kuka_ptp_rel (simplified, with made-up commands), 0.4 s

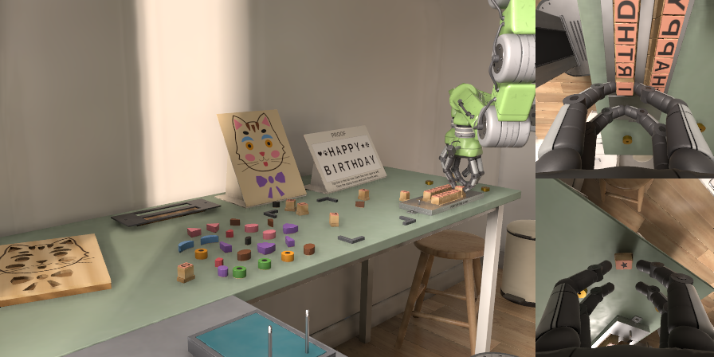R joints 22 -17 32 87 133 134 -97, 383 -306 797, -4 7 -100, -90 -44 1, 33, tips 19 -25 146, 18 24 146, -18 24 146, -18 -24 146. L joints -54 -18 34 88 139 125 2, 277 -91 806, -1 -8 -100, 99 -14 0, 17, tips 19 16 146, 18 -17 146, -18 -5 142, -18 5 142. Torso joints 745. Base. Camera -296 1433 1170, 65 -73 -22, -75 -66 0

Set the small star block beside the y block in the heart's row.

R: PTP_REL {A1 -0.01, A2 0.21, A3 -0.72, A4 -0.15, A5 0.78, A6 -1.17, A7 0.77}
R: GRIP(33.7)
L: PTP_REL {A1 -1.31, A2 -1.43, A3 -1.30, A4 1.97, A5 0.14, A6 -3.90, A7 3.08}
L: GRIP(2.7)
